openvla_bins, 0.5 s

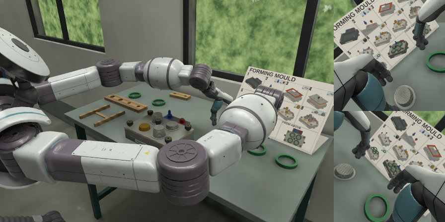R 386 107 1062, 3 89 45, 51 -40 76, 92, tips 21 2 154, 34 114 155, 9 114 155. L 255 40 1197, 2 90 43, -88 22 -43, 64, tips 22 -16 154, 34 -100 155, 9 -100 154. Base. Camera 1511, -3 -90 -44

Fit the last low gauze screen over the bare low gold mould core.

128 128 128 128 128 128 197 128 128 128 128 128 128 128 128 128 130 131 129 128 128 128 136 128 128 128 128 128 128 128 128 128 128 128 128
